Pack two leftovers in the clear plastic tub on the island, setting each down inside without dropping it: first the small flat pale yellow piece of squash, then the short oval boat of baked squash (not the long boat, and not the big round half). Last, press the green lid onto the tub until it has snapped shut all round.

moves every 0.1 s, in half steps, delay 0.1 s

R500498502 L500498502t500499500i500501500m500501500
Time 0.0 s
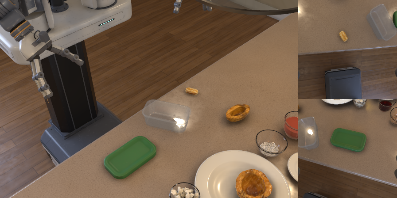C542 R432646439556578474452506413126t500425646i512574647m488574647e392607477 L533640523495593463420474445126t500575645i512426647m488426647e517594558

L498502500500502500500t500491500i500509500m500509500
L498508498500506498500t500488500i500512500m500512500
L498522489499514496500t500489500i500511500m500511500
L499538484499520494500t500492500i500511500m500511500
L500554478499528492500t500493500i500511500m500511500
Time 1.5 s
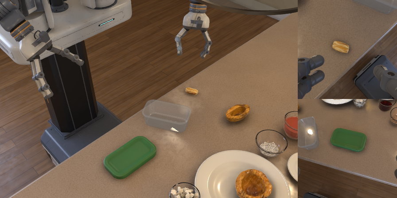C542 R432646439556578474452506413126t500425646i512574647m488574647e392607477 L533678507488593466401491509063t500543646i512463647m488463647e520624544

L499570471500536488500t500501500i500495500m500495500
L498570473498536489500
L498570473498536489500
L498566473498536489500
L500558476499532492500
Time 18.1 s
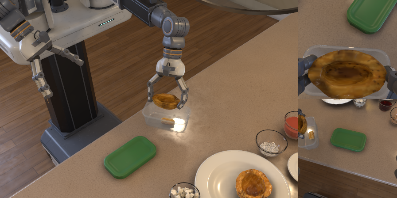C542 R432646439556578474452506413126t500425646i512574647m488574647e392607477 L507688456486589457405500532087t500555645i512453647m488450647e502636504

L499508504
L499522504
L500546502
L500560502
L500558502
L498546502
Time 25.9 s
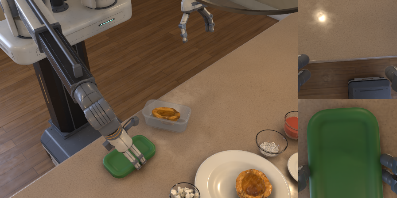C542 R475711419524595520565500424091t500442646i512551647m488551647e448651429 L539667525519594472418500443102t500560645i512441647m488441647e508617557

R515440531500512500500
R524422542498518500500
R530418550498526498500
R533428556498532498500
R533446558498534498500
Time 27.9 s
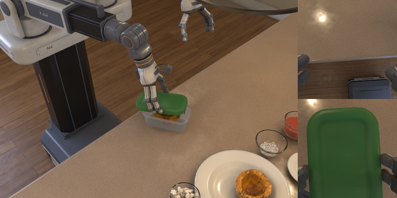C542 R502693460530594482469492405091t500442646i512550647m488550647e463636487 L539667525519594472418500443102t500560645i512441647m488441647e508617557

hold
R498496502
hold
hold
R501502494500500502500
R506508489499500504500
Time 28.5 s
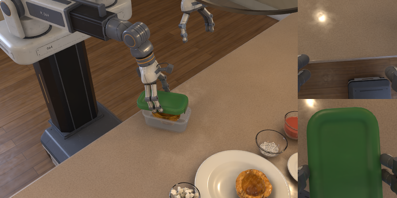C542 R502693461530594481466492406091t500442646i512550647m488550647e464636488 L539667525519594472418500443102t500560645i512441647m488441647e508617557

R509514483497500504500
R510512485
R508508487
R506502489
R504498488
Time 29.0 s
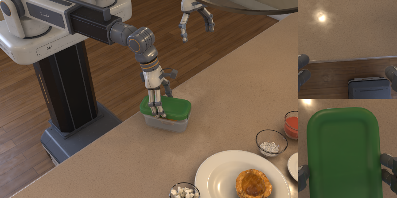C542 R505696457528594480466490406091t500442646i512550647m488550647e467638485 L539667525519594472418500443102t500560645i512441647m488441647e508617557

R504496488
R501498492504500501500
R501500496508500501500
R498502498510500502500
R498504500510500502500
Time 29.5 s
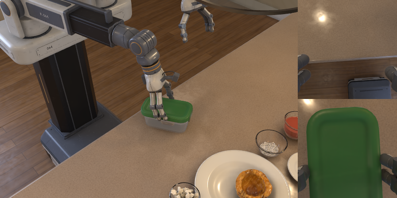C542 R506696455527595484467493406091t500442646i512550647m488550647e469638481 L539667525519594472418500443102t500560645i512441647m488441647e508617557

R498506502510500502500
R498506502508500501500
R498506500
R498506500
hold
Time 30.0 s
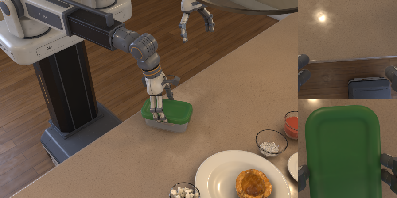C542 R505698455526596489467499406091t500442646i512550646m488550647e470639478 L539667525519594472418500443102t500560645i512441647m488441647e508617557

hold
R500490502
R497478504
R492464513496500501500
R484460524493500505500
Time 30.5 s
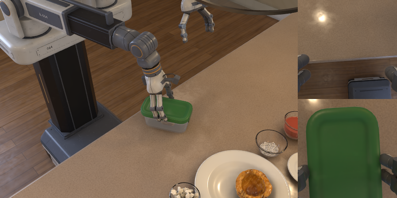C542 R505696456526596489466499406091t500441646i512550647m488550647e470638478 L539667525519594472418500443102t500560645i512441647m488441647e508617557

R481474529491500507500
R484494526491500507500t500528499i500479499m500479498
R490504515
hold
R498498502
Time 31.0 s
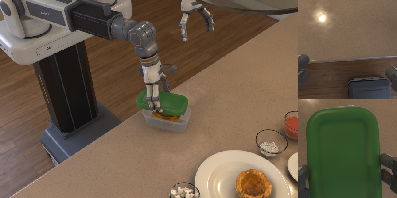C542 R502692461522596483467491406091t500441645i512550647m488550646e468634486 L539667525519594472418500443102t500560645i512441647m488441647e508617557

hold
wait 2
R501504496497500493500
R506512491496498487500
R508514487498498488500
R510512487
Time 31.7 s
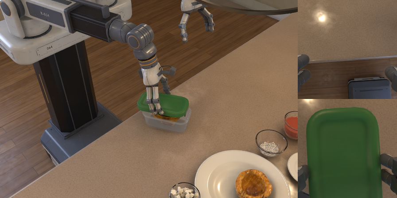C542 R503694459527595482467491406091t500441645i512550647m488550646e467636486 L539667525519594472418500443102t500560645i512441647m488441647e508617557

R508506487
R506502489
R504498488
R504498488
R503498492502500500500
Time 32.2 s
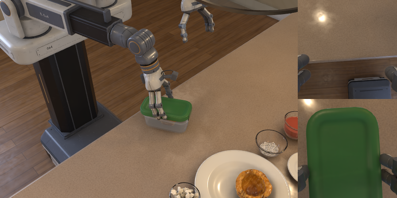C542 R505696456528594482467492406091t500441645i512550647m488550646e468638483 L539667525519594472418500443102t500560645i512441647m488441647e508617557

R501500496506500501500
R498502500510500502500
R498504500512500502500
R498506500510500502500
R498506500506500501500
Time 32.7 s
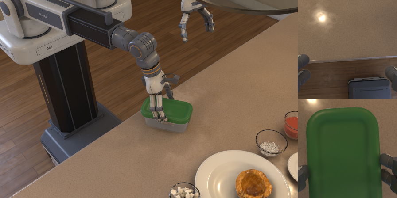C542 R506697455527596489467498406091t500441645i512550647m488550646e469638479 L539667525519594472418500443102t500560645i512441647m488441647e508617557

R498506502504500501500
R498504502
hold
hold
hold
R498506502t500531499i500477499m500477498
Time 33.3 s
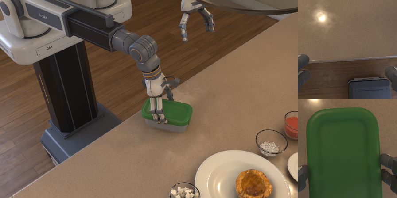C542 R505699455527596491467500406091t500441645i512550647m488550646e470640477 L539667525519594472418500443102t500560645i512441647m488441647e508617557

R498512502t500532499i500476499m500476498
R498520502
R498526502
R498530500
R500532500
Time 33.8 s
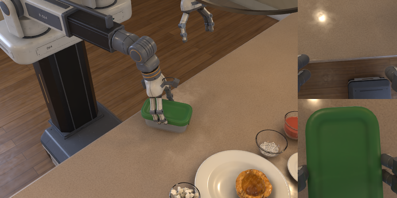C542 R505700455527596490467499406091t500442645i512550646m488550646e469641477 L538667526519594472418500443102t500560645i512441647m488441647e508617557

hold
hold
R498518502
R498510502
R498506500
R498500500
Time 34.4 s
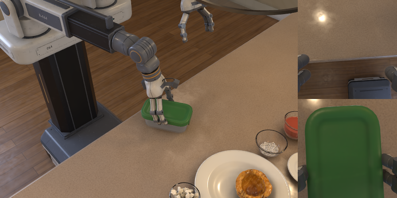C542 R505700455527596490467500406091t500442645i512550647m488550646e469641477 L539667526519594472418500443102t500560645i512441647m488441647e508617557

hold
hold
R498502502
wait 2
R498500502t500516501i500488500m500488500
R498498502t500499500i500499500m500499500
R498496502t500498500i500501500m500501500
R498494502t500498500i500503500m500502500
R498486502t500497500i500504500m500504500
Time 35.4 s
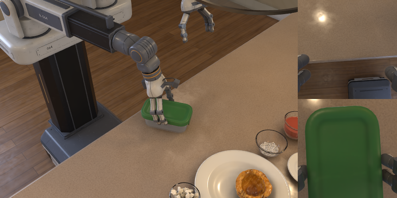C542 R505700455527596491467500406095t500439645i512551646m488552646e470641477 L539667525519594472418500443102t500560645i512441647m488441647e508617557

R498474500t500495500i500508500m500510500
R498454500t500491500i500515500m500515500
R494436501500502500500t500493500
R476424500498506498500m500507500
R456418497498508498500t500500501
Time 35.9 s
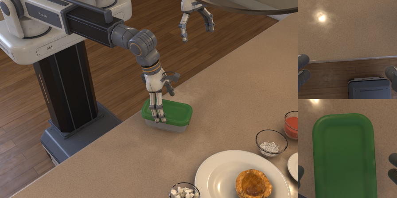C542 R505692455527596491467500406118t500430645i512566647m488566646e469634477 L539667525519594472418500443102t500560645i512441647m488441647e508617557

R434422493499512496500
R424430494499514496500t500501500
R426442494499514496500
R438452496498510498500
R458466497498508500500
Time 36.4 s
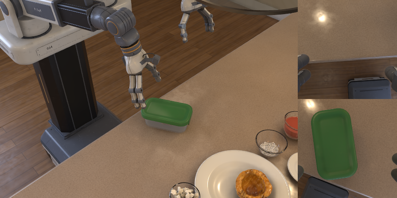C542 R490674454529595487457500409120t500431646i512568647m488568646e455620479 L539667525519594472418500443102t500560645i512441647m488441647e508617557

R474478498
R486490500500502500500
hold
hold
hold
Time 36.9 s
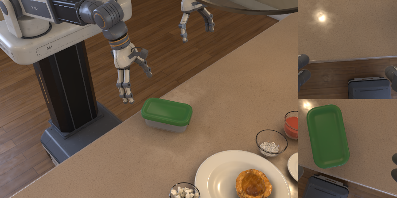C542 R484670453529595485454500411120t500430645i512568647m488568646e449617480 L539667525519594472418500443102t500560645i512441647m488441647e508617557

hold
hold
hold
hold
hold
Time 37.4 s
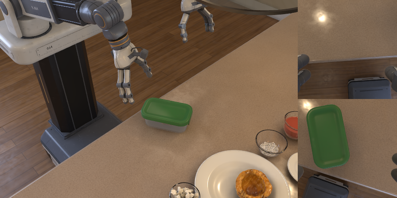C542 R484670453529595485454500411120t500430645i512568647m488568646e449617480 L539667525519594472418500443102t500560645i512441647m488441647e508617557

hold
hold
hold
hold
hold
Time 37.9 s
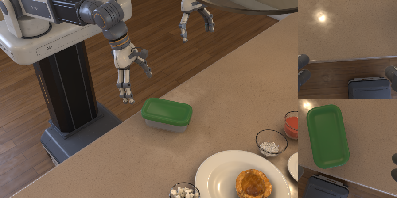C542 R484670453529595485454500411120t500430645i512568647m488568646e449617480 L539667525519594472418500443102t500560645i512441647m488441647e508617557

done
